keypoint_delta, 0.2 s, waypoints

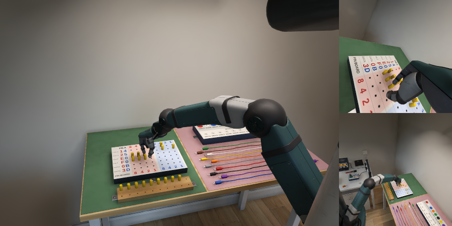R -79 610 819, 0 100 0, -70 0 72, 12, tips 15 29 124, 15 67 126, 6 44 74. Camera 692, 1 45 89, 100 -3 0

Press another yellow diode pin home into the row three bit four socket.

R484496472497500503502500495t500500500i500498499m500500499
